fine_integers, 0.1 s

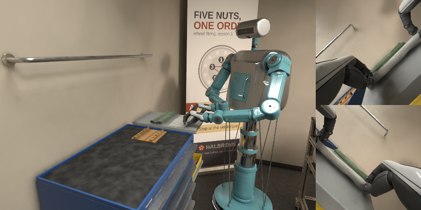R 410 -101 987, 56 -36 -75, 62 -41 67, 0, tips 13 41 123, 18 53 125, 5 52 125. L 530 58 985, 50 -44 -74, -56 49 -67, 0, tips 15 -44 123, 22 -55 125, 4 -52 124. Base. Camera 1006 1283 1439, -22 -94 -24, -97 23 -1
40970,-10125,98658,21675,11719,4458,0,1339,4087,12300,1785,5306,12487,491,5236,12452,52996,5849,98479,-11039,24478,-9380,0,1505,-4361,12291,2156,-5475,12532,397,-5181,12358,0,0,0

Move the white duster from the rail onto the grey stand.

40994,-10131,98662,21674,11731,4463,28,1739,6086,11400,1985,3806,11787,491,4736,12152,53048,5855,98509,-11039,24481,-9382,0,1805,-6261,11391,1956,-3975,11832,497,-4781,12158,4,17,0
